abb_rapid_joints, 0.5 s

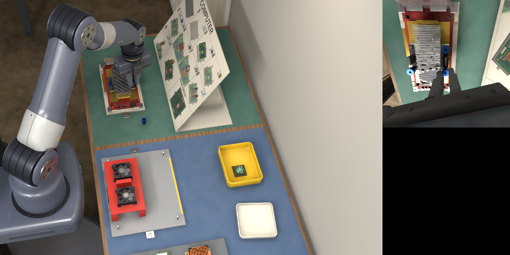R joints -49 44 81 0 55 -59, 381 368 878, 0 0 -100, 95 30 -1, 14. Torso joints 484. Base. Camera 236 -845 2269, 17 57 -80, 98 -21 6
MoveAbsJ [-48.8,44.3,81.2,0.1,54.8,-58.9], vmax, fine, tool0;
g_MoveTo 13.9;
Set_torso [484.5];
Set_base [0.0,0.0,0.0];

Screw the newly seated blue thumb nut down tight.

MoveAbsJ [-49.5,44.1,81.5,0.0,54.7,9.8], vmax, fine, tool0;
g_MoveTo 9.4;
